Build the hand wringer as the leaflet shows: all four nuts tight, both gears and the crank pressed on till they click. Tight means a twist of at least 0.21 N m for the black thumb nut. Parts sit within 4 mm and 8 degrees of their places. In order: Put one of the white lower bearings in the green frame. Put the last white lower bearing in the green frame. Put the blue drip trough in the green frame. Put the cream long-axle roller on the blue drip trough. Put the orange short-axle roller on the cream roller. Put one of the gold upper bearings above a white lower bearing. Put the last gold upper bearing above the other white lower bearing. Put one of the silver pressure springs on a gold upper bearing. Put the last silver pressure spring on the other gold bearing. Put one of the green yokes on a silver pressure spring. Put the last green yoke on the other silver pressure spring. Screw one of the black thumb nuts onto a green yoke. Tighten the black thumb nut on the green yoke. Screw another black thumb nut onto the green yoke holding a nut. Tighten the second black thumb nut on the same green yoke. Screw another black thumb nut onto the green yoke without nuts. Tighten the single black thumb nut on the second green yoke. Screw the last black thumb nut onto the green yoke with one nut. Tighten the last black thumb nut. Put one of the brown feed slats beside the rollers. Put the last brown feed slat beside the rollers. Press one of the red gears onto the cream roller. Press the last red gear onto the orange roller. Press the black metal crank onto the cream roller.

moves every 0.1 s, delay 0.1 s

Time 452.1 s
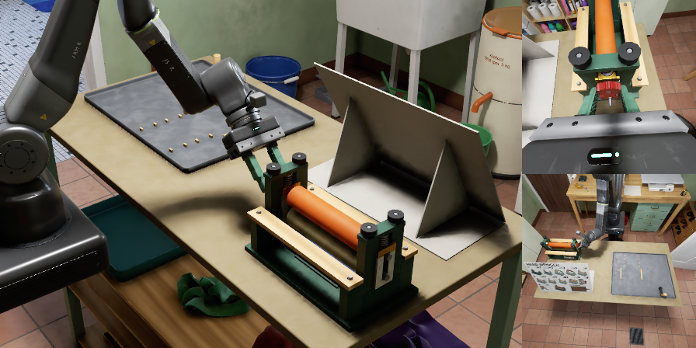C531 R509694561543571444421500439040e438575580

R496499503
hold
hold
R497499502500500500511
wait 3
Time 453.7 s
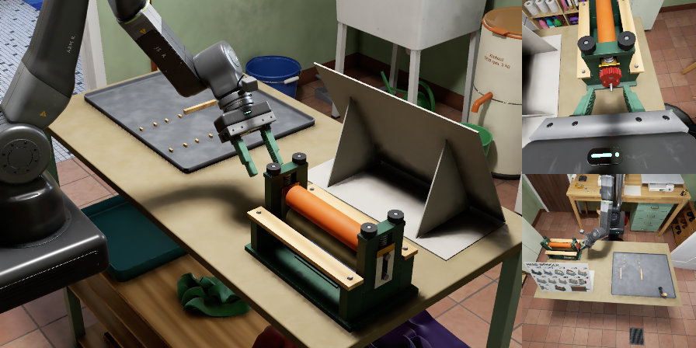C531 R502689575538576447419500442051e429572587

R482504555510506507500
R482505555510506507500
R483505556511506507497
R483505556511507507500
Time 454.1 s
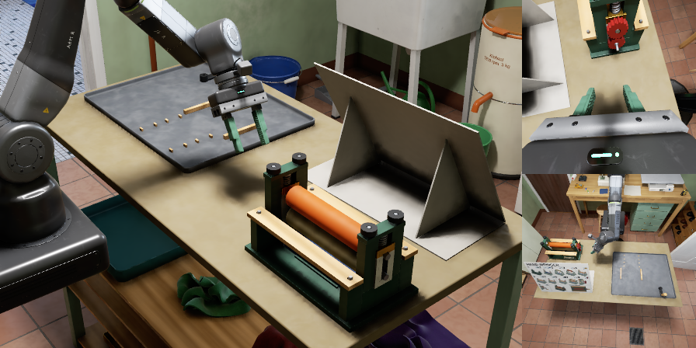C531 R495691599526586457414500450051e425574595

R484506556511507507500
R484506556511506506500
R484506556512506506500
R484506556512506505500
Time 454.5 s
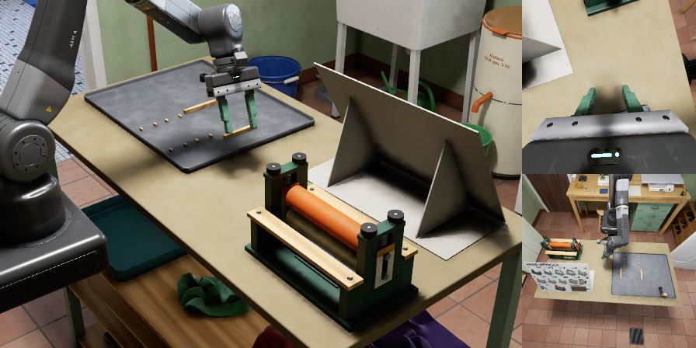C531 R489693624514594469409500458048e425577604

R485505556512506505500
R485505556512506505500
R485505556512506505497
R485505556512506505500
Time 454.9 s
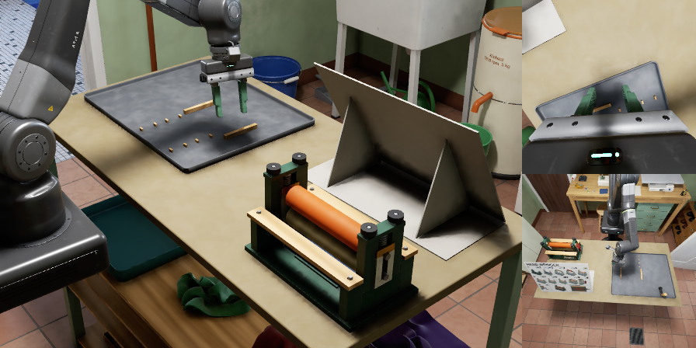C531 R483696649505599485406500466048e424581612

R486505557512506504500
R486505556512507503500
R485505556513507503500
R486504556513506503500
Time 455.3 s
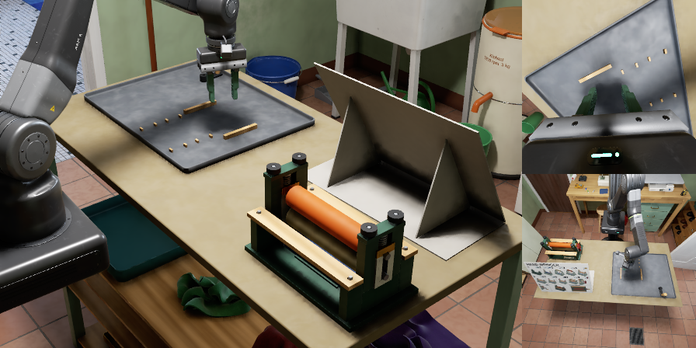C531 R477698674500600502403500475045e423587620

R487504557513506503500
R487504557513506503500
R487504556513506503497
R487504556513507502497
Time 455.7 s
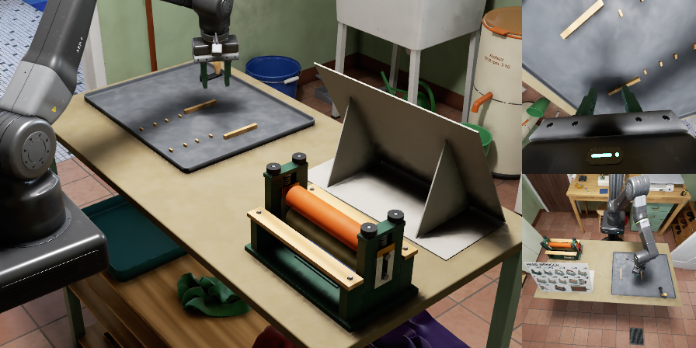C531 R471700699496598521401500483045e422593628

R487504556513507501500
R487504556513506501500
R488505556513506501500
R488506556513506501500
